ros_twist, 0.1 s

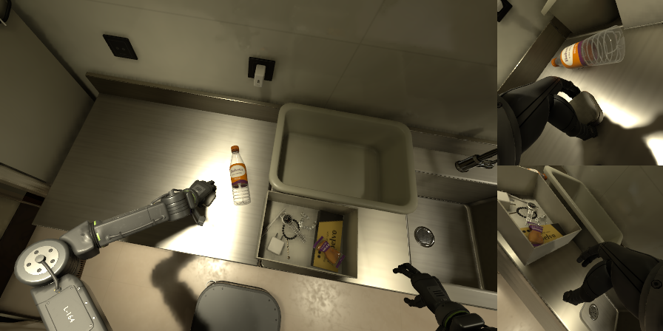R 356 -398 972, 0 0 -100, 96 27 0, 58, tips 13 4 104, 20 74 105, 5 74 105, -9 34 55, -18 32 50. L 533 203 816, -1 0 -100, -93 38 1, 60, tips 13 -2 104, 20 -74 105, 5 -76 105, -8 -34 55, -18 -33 50. Base. Camera 333 52 1666, 38 2 -92, 17 -98 5

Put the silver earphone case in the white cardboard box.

right_twist: {linear: {x: 0.000, y: 0.000, z: 0.000}, angular: {x: 0.00, y: 0.00, z: 0.00}}
right_gripper: {position: 0.059}
right_thumb: {thumb_x: 0.000, thumb_y: 0.000, thumb_z: 0.000}
right_index: {index_x: 0.000, index_y: 0.000, index_z: 0.000}
right_middle: {middle_x: 0.000, middle_y: 0.000, middle_z: 0.000}
right_ring: {ring_x: 0.000, ring_y: 0.000, ring_z: 0.000}
right_little: {little_x: 0.000, little_y: 0.000, little_z: 0.000}
left_twist: {linear: {x: 0.000, y: 0.000, z: 0.000}, angular: {x: 0.00, y: 0.00, z: 0.00}}
left_gripper: {position: 0.043}
left_thumb: {thumb_x: 0.000, thumb_y: 0.035, thumb_z: 0.010}
left_index: {index_x: 0.001, index_y: -0.030, index_z: 0.000}
left_middle: {middle_x: 0.000, middle_y: 0.025, middle_z: 0.003}
left_ring: {ring_x: 0.000, ring_y: 0.000, ring_z: 0.000}
left_little: {little_x: 0.000, little_y: 0.000, little_z: 0.000}
cmd_vel: {linear: {x: 0.000, y: 0.000}, angular: {z: 0.00}}
